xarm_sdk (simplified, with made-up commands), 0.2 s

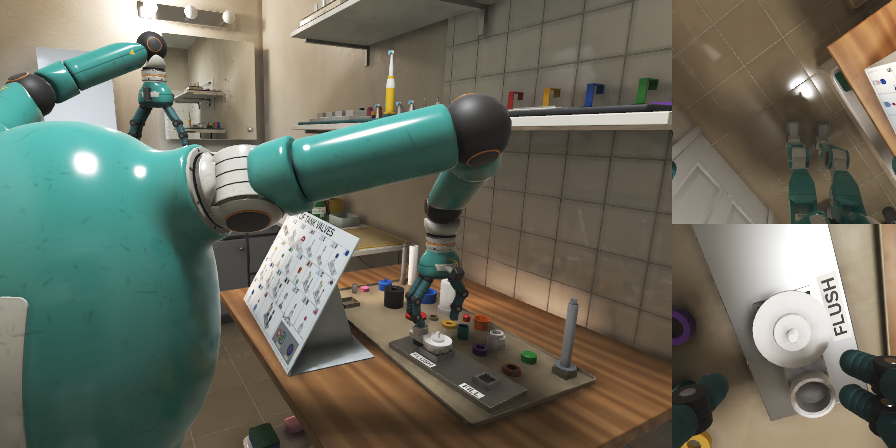R 319 -535 92, 0 0 -100, -46 89 0, 67, tips 0 -42 146, 12 41 147, -12 41 147. L 492 193 441, 0 0 -100, 0 -100 0, 126, tips 0 75 145, 12 -74 147, -12 -74 147. Base. Camera -544 -476 463, 96 18 -21, 18 -98 1
right.set_servo_cartesian([318.8, -534.8, 91.9, -179.8, 0.0, -152.4])
right.set_gripper_position(449)
right.move_thumb(0.0, -42.4, 145.6)
right.move_index(11.5, 41.2, 146.8)
right.move_middle(-11.5, 41.4, 146.8)
left.set_servo_cartesian([492.0, 193.1, 441.3, 179.8, 0.0, 0.0])
left.set_gripper_position(850)
left.move_thumb(0.0, 75.1, 145.4)
left.move_index(11.5, -74.0, 146.6)
left.move_middle(-11.5, -74.0, 146.5)
base.move(0.0, 0.0, 0.0)

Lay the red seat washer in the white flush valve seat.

right.set_servo_cartesian([351.4, -528.1, 95.9, -179.8, -0.1, -152.4])
right.set_gripper_position(459)
right.move_thumb(0.0, -43.2, 145.6)
right.move_index(11.5, 41.8, 146.8)
right.move_middle(-11.5, 42.3, 146.8)
left.set_servo_cartesian([492.6, 192.9, 441.0, 179.8, 0.0, 0.0])
base.move(0.0, 0.1, 0.0)
